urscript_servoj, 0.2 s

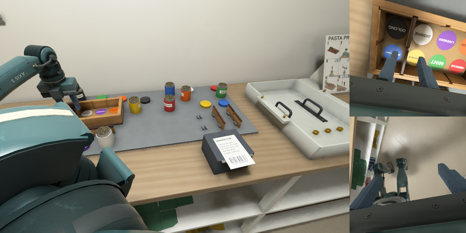R joints -17 141 42 87 -41 103 -150, 391 -279 400, 0 0 -100, 0 -100 0, 110. L joints 105 119 -94 85 -100 93 -158, 166 712 84, 6 8 -100, 83 -55 0, 37. Torso joints 313. Base. Head 45 39. Camera 90 60 452, 55 55 -63, 70 -71 0
servoj([-0.2881, 2.4662, 0.7343, 1.5143, -0.7118, 1.8059, -2.6170]) # right
rq_move(0) # right
servoj([1.8317, 2.0811, -1.6457, 1.4801, -1.7462, 1.6189, -2.7650]) # left
rq_move(168) # left
set_torso([0.313])
set_base([0.000, 0.000, 0.0000])
set_head([0.7789, 0.6795])

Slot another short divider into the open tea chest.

servoj([-0.2894, 2.4671, 0.7344, 1.5137, -0.7118, 1.8050, -2.6173]) # right
servoj([1.8345, 2.0434, -1.5903, 1.5641, -1.7369, 1.7065, -2.6555]) # left
rq_move(152) # left
